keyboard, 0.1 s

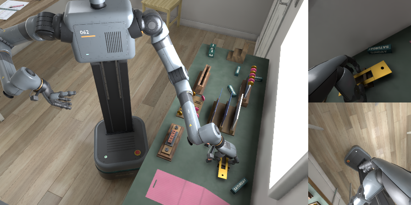R -375 794 731, 89 39 25, -43 89 13, 96, tips 17 -13 122, 29 106 123, 6 107 125, -18 107 121. L 350 989 526, 0 100 0, -100 0 10, 19, tips 17 -21 108, 26 -70 109, 6 -44 67, -13 -41 60. Base. Camera 1009, 1 74 67, 100 -2 0

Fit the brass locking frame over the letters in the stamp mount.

L> r5 x15
